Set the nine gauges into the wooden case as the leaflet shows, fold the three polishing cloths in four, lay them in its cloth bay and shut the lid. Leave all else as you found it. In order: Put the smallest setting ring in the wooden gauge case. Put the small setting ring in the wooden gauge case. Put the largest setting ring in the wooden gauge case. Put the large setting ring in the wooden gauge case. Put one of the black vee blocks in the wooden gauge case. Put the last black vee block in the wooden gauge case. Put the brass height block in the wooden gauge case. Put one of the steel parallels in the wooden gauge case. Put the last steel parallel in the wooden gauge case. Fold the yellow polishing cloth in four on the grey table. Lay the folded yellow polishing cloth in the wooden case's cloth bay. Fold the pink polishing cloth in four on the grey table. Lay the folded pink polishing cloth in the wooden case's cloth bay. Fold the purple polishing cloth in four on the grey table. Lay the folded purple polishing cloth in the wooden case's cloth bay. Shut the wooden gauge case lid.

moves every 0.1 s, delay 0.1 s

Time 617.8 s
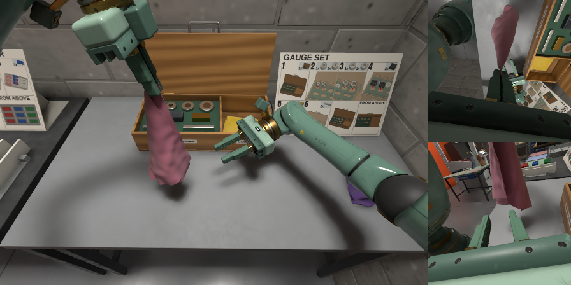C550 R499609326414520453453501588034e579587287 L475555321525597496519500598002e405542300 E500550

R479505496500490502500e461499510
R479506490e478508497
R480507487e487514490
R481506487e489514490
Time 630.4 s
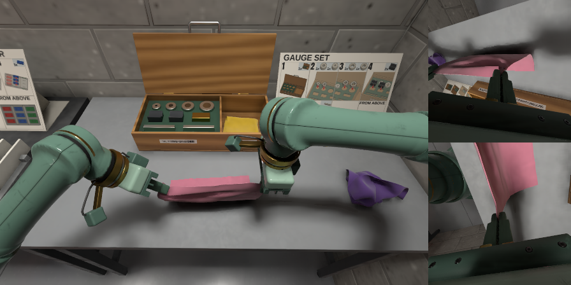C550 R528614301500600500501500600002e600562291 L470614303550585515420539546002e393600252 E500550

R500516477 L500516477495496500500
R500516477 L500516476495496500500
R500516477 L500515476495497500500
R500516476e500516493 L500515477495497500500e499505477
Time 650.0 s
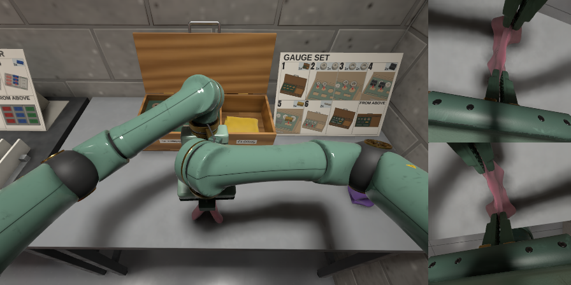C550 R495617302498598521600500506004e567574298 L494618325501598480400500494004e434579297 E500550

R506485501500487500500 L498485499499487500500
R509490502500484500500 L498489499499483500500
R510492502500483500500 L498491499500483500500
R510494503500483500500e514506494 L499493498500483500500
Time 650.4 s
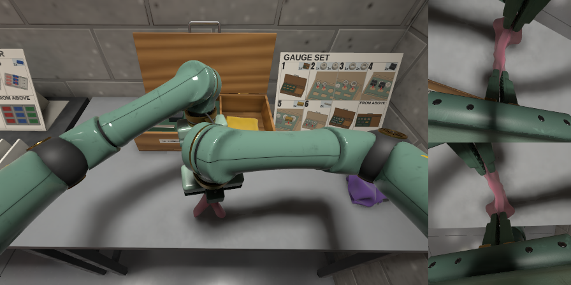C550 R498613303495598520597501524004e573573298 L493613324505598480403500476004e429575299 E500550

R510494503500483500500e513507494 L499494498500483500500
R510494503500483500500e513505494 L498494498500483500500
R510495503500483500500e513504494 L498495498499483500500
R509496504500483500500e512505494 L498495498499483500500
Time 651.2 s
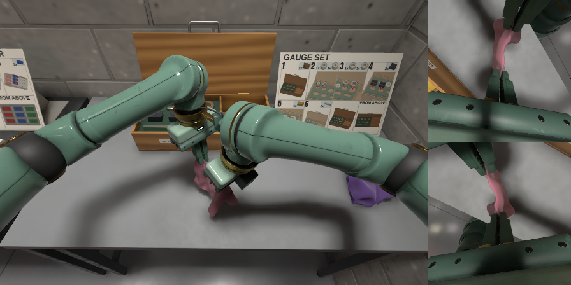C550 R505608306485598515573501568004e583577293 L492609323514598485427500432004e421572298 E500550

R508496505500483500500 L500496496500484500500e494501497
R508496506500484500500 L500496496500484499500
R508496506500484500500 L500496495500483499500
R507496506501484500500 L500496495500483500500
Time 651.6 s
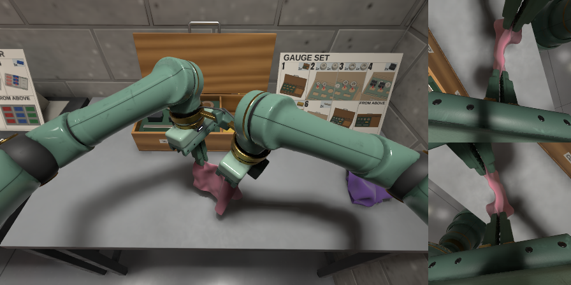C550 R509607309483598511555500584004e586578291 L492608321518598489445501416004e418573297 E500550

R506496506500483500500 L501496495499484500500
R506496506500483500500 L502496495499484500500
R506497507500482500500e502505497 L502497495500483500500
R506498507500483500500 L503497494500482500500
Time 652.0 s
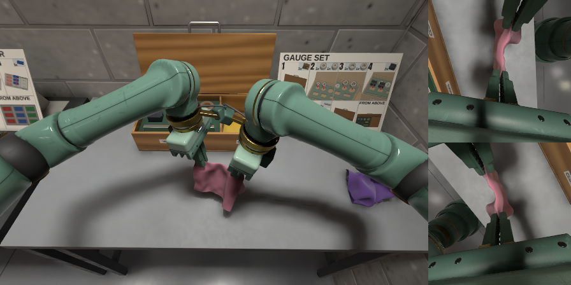C550 R512606312480598506529500596004e588579290 L493606319520598494470500404004e416571297 E500550

R505498506500483500500 L503497493500482500500
R506497506500483500500 L503497494500483500500
R505498506500483500500 L502498494500484500500
R503498504500489500500 L501499497500490500500
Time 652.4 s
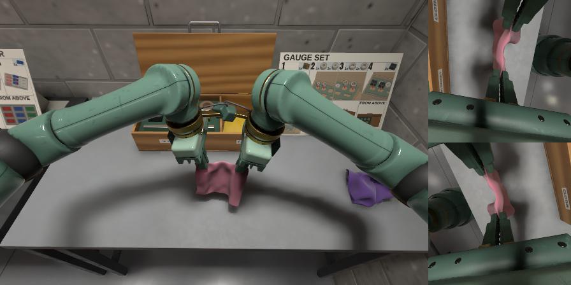C550 R514605314479598501508500600004e588579290 L494605317521598499492500400004e415569298 E500550

hold
L500500499
Le501503499
hold
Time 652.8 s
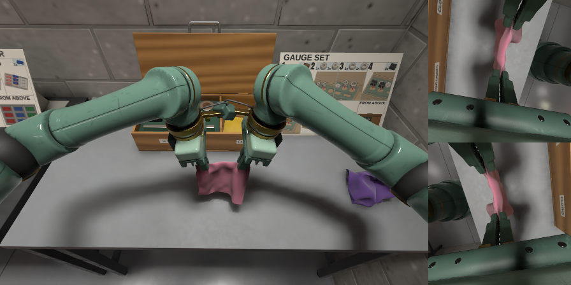C550 R514604315479598500501500600004e588579290 L494605317521598500498500400004e415569298 E500550

hold
hold
L500499500500499500500
hold
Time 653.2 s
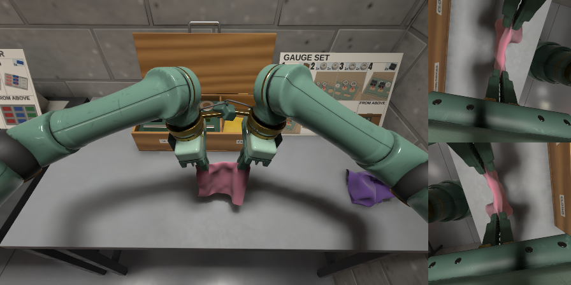C550 R514604315479598500501500600004e588579290 L494605317521598500498500400004e415570298 E500550

hold
hold
hold
hold
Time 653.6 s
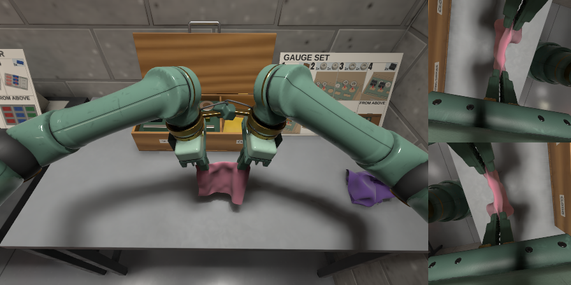C550 R514604315479598500501500600004e588579290 L494605317521598500499500400004e415569298 E500550

hold
hold
hold
hold
B501499500
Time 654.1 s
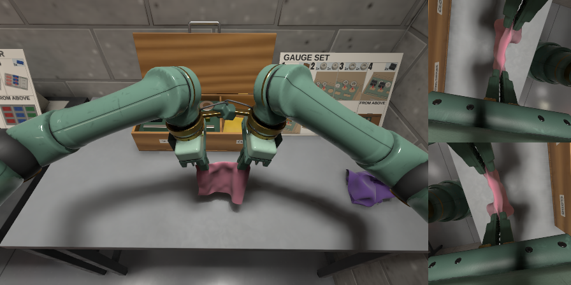C550 R514604315479598500501500600004e588579290 L494605317521598500499500400004e415569298 E500550

B504498500
B508496500
B512493500
B516491499
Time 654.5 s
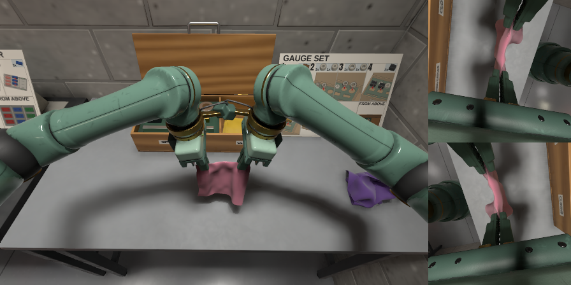C550 R514604315479598500501500600004e589579291 L494605317521598500499500400004e415569299 E500550

R501500500 B519490499
B522488499
B524486500
B526485500
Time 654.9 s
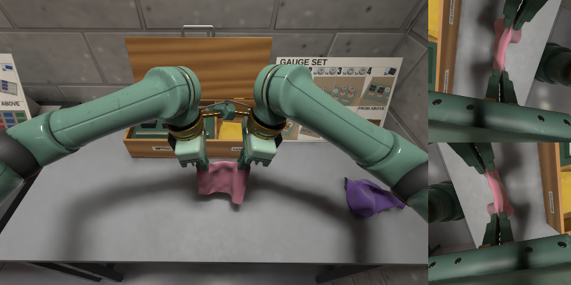C550 R515604315479598500501500600004e589579291 L494605317521598500499500400004e416569299 E500550

B527485499
B528485499
B527485499
B526486500
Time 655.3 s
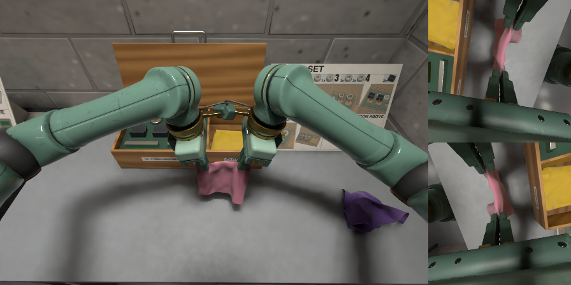C550 R514605315479598500501500600004e588579290 L494605317521598500499500400004e415569298 E500550

B524487500
B522488499
B519489499
L500500499 B515491500
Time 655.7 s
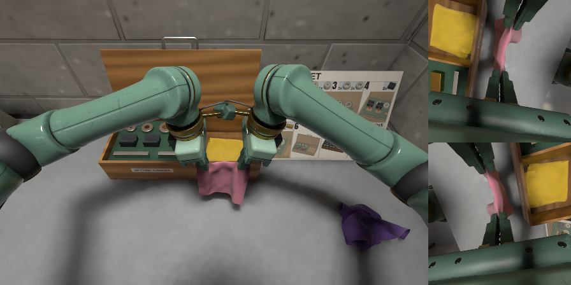C550 R514605315479598500501500600004e589579291 L494605317521598500499500400004e415569298 E500550

B511494500
B508496500
hold
hold
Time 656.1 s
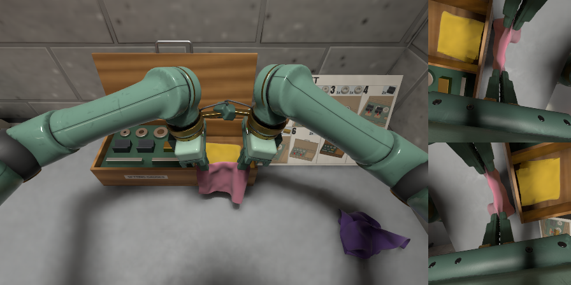C550 R514605315479598500501500600004e588579290 L494605316521598500499500400004e415570298 E500550

hold
hold
hold
R501507504501500500500 L501506504501500500500
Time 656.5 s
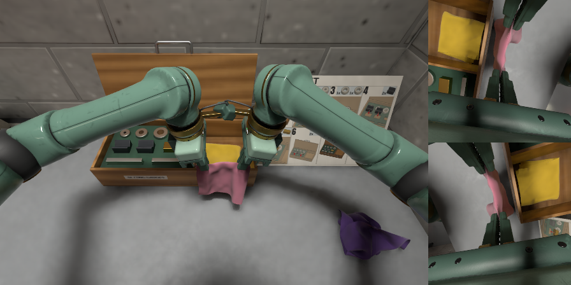C550 R514605315479598500501500600004e588579290 L494605317521598500499500400004e415570298 E500550

R502513507502500500500 L502513507502500500500
R503517509503499500500 L503517509503500500500
R503517510503499500500 L503516510503500500500
R503516511503500500500 L503515510503500500500
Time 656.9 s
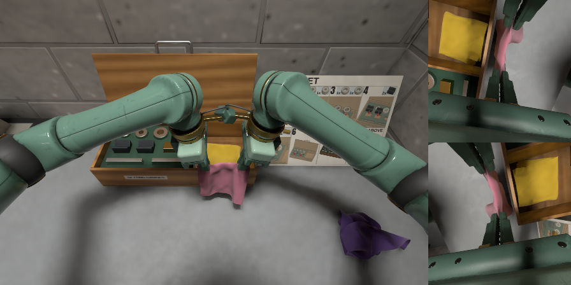C550 R515610318479598502500498600004e587584287 L495610320521598503499503400004e416574296 E500550

R502514511 L502513512
R501511513502500500500e492510495 L501511514
R501509516e491508498 L501509516
R501508518e490505500 L500508518501500500500
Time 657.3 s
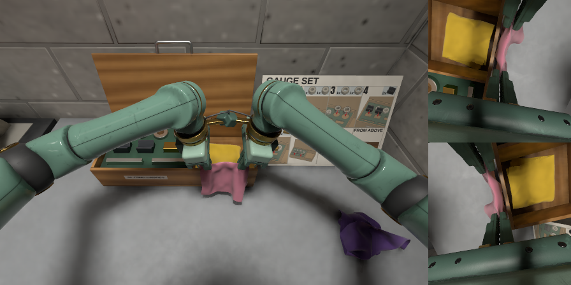C550 R516615323479598505500495600004e585588285 L496616325521598504499505400004e419577295 E500550

R501507519e490503502 L500507519
R500507518 L500506518
R500508517 L500508517
R500510515 L500510516
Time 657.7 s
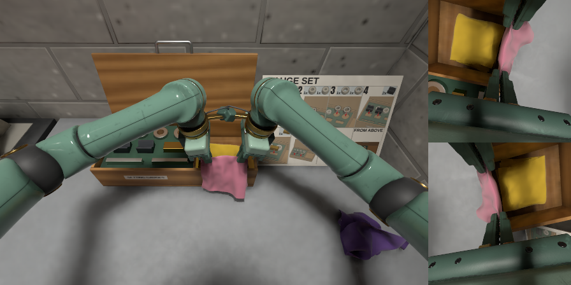C550 R516619331479598505501495600004e580589286 L496619333521598505499505400004e422578296 E500550

R500513512 L500513513
R500516510 L500515511
R501517510 L500516510
R500516510 L500516510
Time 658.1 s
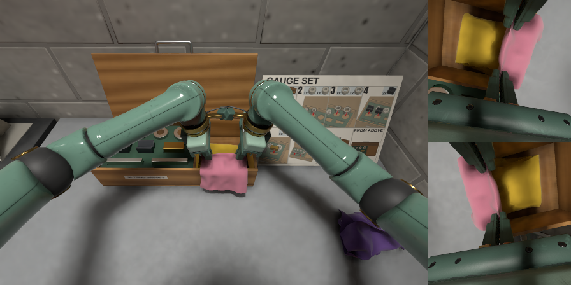C550 R516625337479598505501495600004e577591285 L496625338520598505499505400004e425580295 E500550

R500515509 L500515510
R500515509 L500514510
R501514509 L500513509
R501513510 L500513509
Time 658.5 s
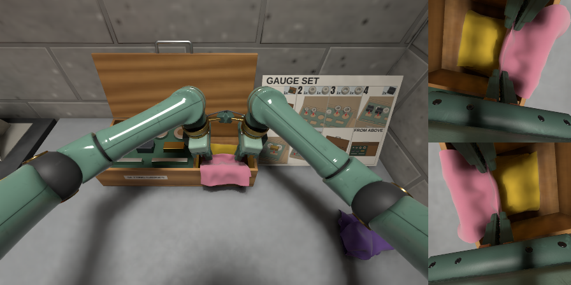C550 R516631341479598505501495600004e574592285 L496631343520598505499505400004e428582294 E500550

R500512510 L500512510
R500511510 L500512511
R500510511 L500510511
R500509513 L500509513
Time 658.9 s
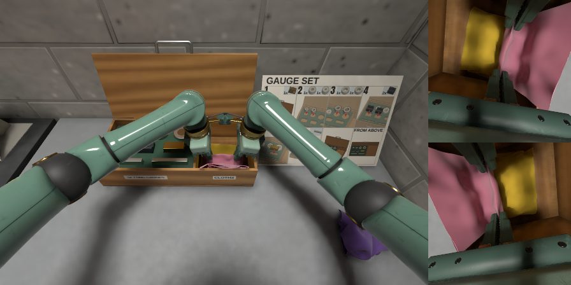C550 R516637345479598505501495600004e571592286 L496637347520598505499505400004e432582295 E500550

R500507515 L500507516
R500506516 L500506518
R500506518 L500505518
R500506518 L500505519
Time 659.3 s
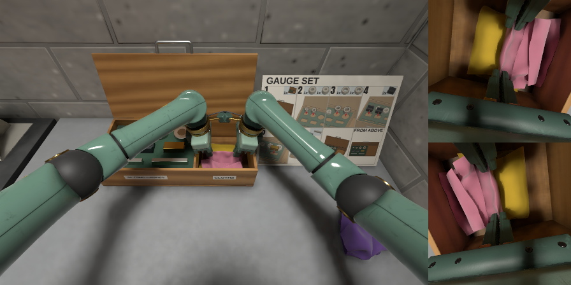C550 R516640352479598505500495600004e566589289 L496640354521598504499505400004e439580296 E500550

R500505517 L500505518
R501503510 L500503511
hold
hold
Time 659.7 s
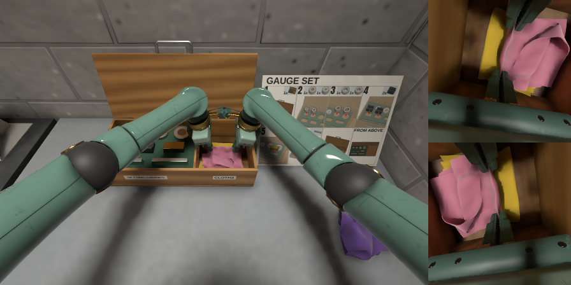C550 R516642357479598505500495600004e563586291 L496642359521598504498505400004e444577297 E500550

L500499499501499500500
hold
L500500500
hold
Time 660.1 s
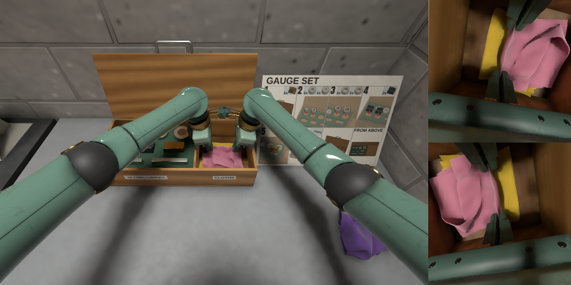C550 R516642357479598505501495600004e563587291 L496642359521598505499506400004e444578297 E500550

hold
R500499500
R500497499 L500497498
R500486494 L500487493
R500475488 L500475488
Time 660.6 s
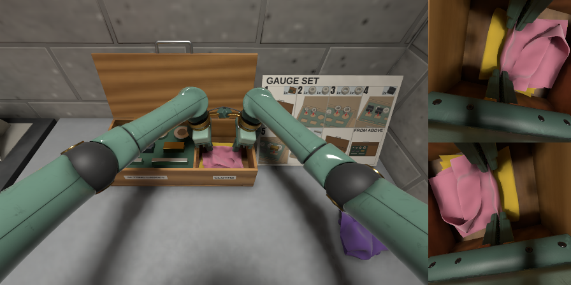C550 R516641357479598505501495600004e564587291 L496641359521598505499506400004e442578297 E500550

R499468485 L500468485
R499467485 L499467484
R499467485 L499467484
R499466486499499500500e508496501 L500467484
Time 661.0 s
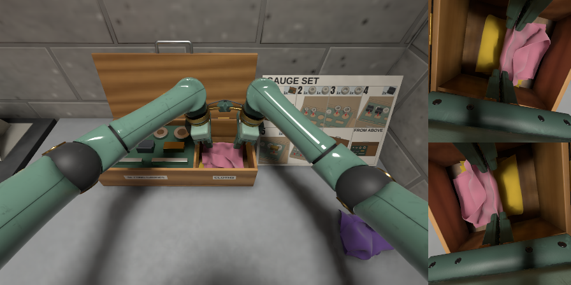C550 R516629351479598506501494600004e570587290 L496629353521598506500506400004e433577298 E500550

R499465486 L500466484
R499464486 L500466485
R500464485 L500464485
R500464485 L500465485499501500500
